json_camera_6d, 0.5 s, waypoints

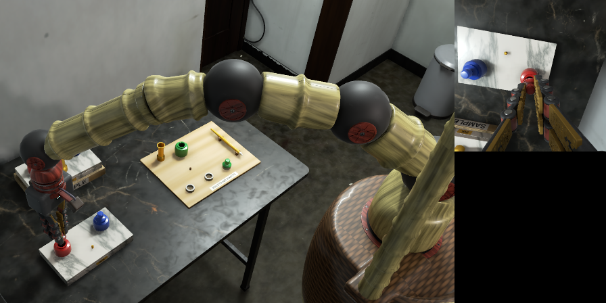R -401 189 1222, -11 70 71, -52 57 -64, 13. Base. Camera 1899, 11 -69 -71
{"arm": {"position": [-0.401, 0.189, 1.222], "rotation": [0.844, 0.441, -0.303, -0.524, 0.566, -0.637], "gripper": 0.013}, "base": [0.000, 0.000, 0.000]}

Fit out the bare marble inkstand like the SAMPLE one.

{"arm": {"position": [-0.403, 0.203, 1.239], "rotation": [0.843, 0.445, -0.303, -0.527, 0.567, -0.633], "gripper": 0.006}, "base": [0.000, 0.000, 0.000]}
